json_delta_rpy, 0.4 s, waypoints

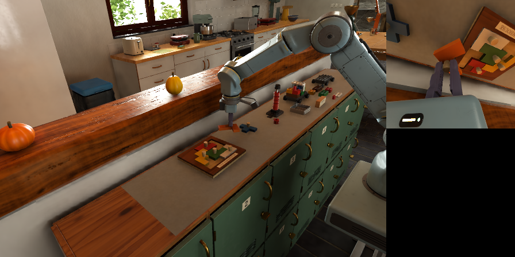R 589 178 93, 0 1 -100, -59 81 0, 14. Camera 55 873 541, 65 -60 -47, -70 -71 -6

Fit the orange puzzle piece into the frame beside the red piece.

{"arm": {"position": {"x": 7.3, "y": 42.3, "z": -2.5}, "rotation": {"roll": 0.0, "pitch": 0.1, "yaw": -33.6}, "grip": 0.14}}
